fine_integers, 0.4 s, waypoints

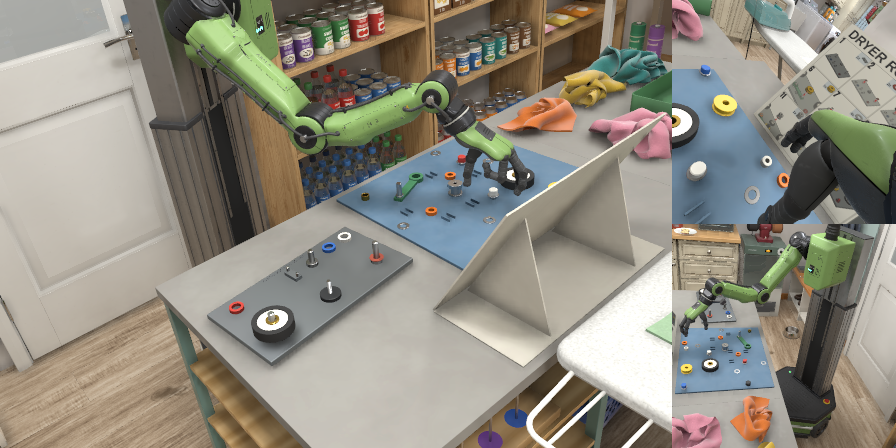R 685 -176 98, 0 0 -100, 100 -6 0, 86, tips 15 -4 124, 24 97 126, 6 97 125, -10 40 66. Base. Camera 878 -1304 760, -37 76 -54, 92 37 -12
68544,-17614,9839,-22865,-21482,-3,8632,1494,-417,12419,2370,9686,12570,617,9744,12541,-992,4030,6555,0,0,0

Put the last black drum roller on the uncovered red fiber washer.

68526,-17611,9845,-22921,-21471,41,8638,1507,-449,12418,2366,9697,12568,609,9691,12533,-994,4029,6565,-1,0,1735
